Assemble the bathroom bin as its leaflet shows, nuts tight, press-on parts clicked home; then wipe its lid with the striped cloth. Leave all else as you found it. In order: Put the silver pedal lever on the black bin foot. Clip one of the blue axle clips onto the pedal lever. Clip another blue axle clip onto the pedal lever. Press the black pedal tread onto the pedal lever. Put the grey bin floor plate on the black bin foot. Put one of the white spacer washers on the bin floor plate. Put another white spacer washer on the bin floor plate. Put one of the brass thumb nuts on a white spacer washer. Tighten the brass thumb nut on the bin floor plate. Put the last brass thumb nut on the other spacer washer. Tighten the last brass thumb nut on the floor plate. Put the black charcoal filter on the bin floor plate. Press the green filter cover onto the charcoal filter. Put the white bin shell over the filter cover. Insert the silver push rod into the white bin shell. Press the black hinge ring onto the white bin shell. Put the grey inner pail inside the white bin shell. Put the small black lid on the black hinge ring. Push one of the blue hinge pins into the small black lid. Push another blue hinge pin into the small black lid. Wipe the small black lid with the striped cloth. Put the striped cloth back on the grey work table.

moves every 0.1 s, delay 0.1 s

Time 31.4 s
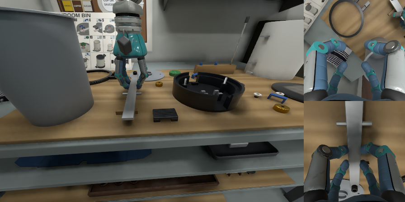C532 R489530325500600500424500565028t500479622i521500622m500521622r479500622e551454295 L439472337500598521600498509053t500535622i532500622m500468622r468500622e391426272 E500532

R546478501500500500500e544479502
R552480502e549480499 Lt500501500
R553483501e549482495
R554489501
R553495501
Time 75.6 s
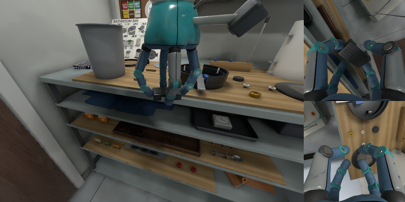C532 R567472314500598520594493534026t500480623i520500624m500520623r480500623e619419254 L505525297500600500507500400047t500531623i531500623m500470623r470500623e437449295 E500532

R501499500 Li489500497 B529487431
B527485448
R498499501 B525483452
B522481456
Li488500497 B519479460
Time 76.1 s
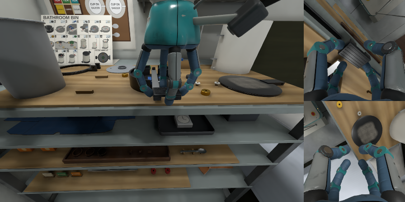C532 R567472315500598520594493534026t500480623i520500624m500520623r480500623e619419254 L505525297500600500507500400047t500531623i531500623m500470623r470500623e437449295 E500532

B517477467
B516475472
B514473478
L500499500r510500497 B512472485
L500499500500499500500 B511470493
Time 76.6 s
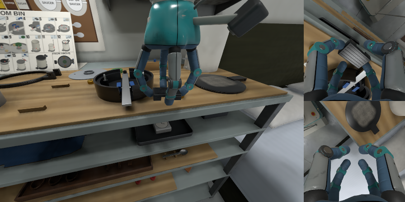C532 R567472315500598520594493534026t500480623i520500624m500520623r480500623e619419254 L505525297500600500507500400047t500531623i531500623m500470623r470500623e437449295 E500532

R499498499 B509469499
B508469505
L499498498
Li488500497
hold
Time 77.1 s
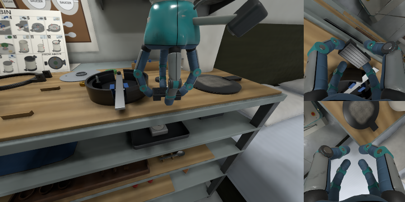C532 R567472315500598520594493534026t500480623i520500624m500520623r480500623e619419254 L505525297500600500507500400047t500531623i531500623m500470623r470500623e436449295 E500532

hold
hold
hold
hold
Li488500496
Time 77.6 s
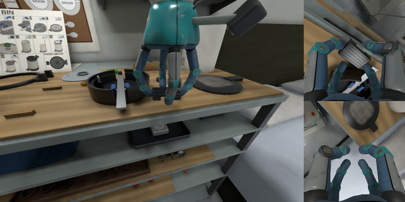C532 R567472315500598520594493534026t500480623i520500624m500520623r480500623e619419254 L505525297500600500507500400047t500531623i530500623m500470623r470500623e436449295 E500532

hold
hold
L493498499500499500500 B500500500
L485496499500498500500
L474494497500497500500
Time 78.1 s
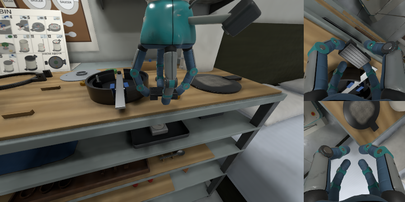C532 R567472315500598520594493534026t500480623i520500624m500520623r480500623e619419254 L502524297500600500509500400047t500531623i530500623m500470623r469500623e433448295 E500532

R497499501 L461494503500494500500
R496500504500499500500 L458500508500491500500
R499498499 L464503508500491500500
R502497496500500500500 L478504507500493501500
R503499498 L489505507500495501500
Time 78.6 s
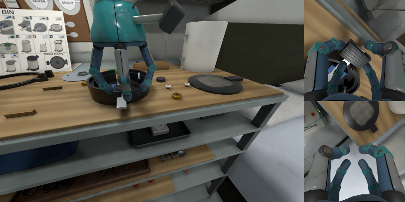C532 R566472315500598521594493535026t500480623i520500624m500520623r480500623e619419255 L484525301500600500522500402047t500531623i530500623m500470623r469500623e416447294 E500532

R502500500500501500500 L496504505
L499501502500499500500
Lr511500498
hold
Lr512500497
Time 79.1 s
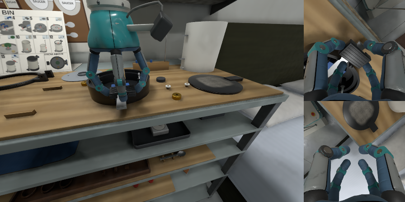C532 R567472315500598521594493534026t500480623i520500624m500520623r480500623e619419254 L483526302500600500525500403047t500531623i530500623m500470623r469500624e416448294 E500532

Li489500497
L501498499
Li490500497
L501498499
Lr513500496
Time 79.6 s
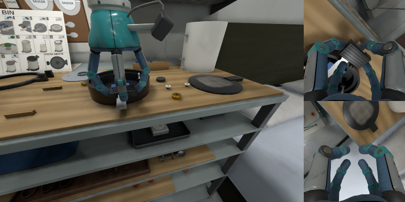C532 R567472315500598521594493534026t500480623i520500624m500520623r480500623e619419254 L483526302500600500525500403047t500531623i530500623m500470623r469500624e416448294 E500532

hold
hold
L499501499499500502500
L499503499498500505500r513500496
L499507500497501509500
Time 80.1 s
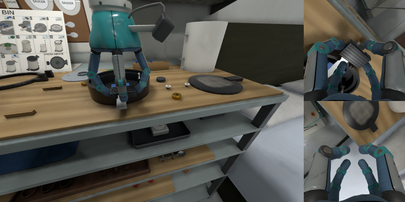C532 R567472315500598521594493534026t500480623i520500624m500520623r480500623e619419254 L483527302496600498525499403047t500531623i530500623m500470623r469500623e418448294 E500532

L499509500497501512500
L499509499497500510500
L499508499499500506500
L497505499e503499500
L497502499500500498500r513500495
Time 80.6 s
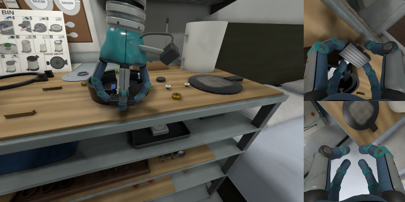C532 R567472315500598521594493534026t500480623i520500624m500520623r480500623e619419254 L482532302482598495524499403047t500531623i530500623m500470623r470500623e426450295 E500532

L498500499501500494500
L497500498503500491500
L497499499504500490500i489500497r512500496
L498499499505500491500
L500500498507500495500m500499500
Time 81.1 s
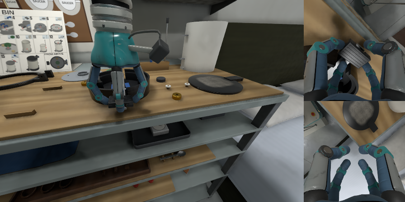C532 R567472315500598521594493534026t500480623i520500624m500520623r480500623e619419254 L481532302497600500524501403047t500531623i531500623m500470623r471500623e417450294 E500532

L501501498508500499500i488500497
L502500498507500500500r511500497
L501499498505500501500
L500499499
L500499499501500500500
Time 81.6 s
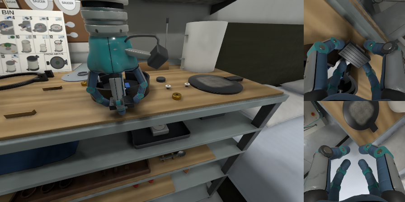C532 R567472315500598521594493534026t500480623i520500624m500520623r480500623e619419254 L481533301497599510524511403047t500531623i531500623m500470623r470500623e418448294 E500532

Li487500497r511500497
hold
Lt500504500i492500497m500496500r506500498
Li493500497r505500498
Li494500497r505500498
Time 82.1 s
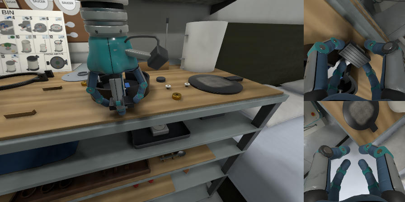C532 R567472315500598521594493534026t500480623i520500624m500520623r480500623e619419254 L481533301497599511524511404053t500534623i531500623m500467623r469500623e418448294 E500532

Lr505500498
Li495500498r504500498
Li496500499r503500499
Li497500499r503500499
L500496500i498500499r503500499
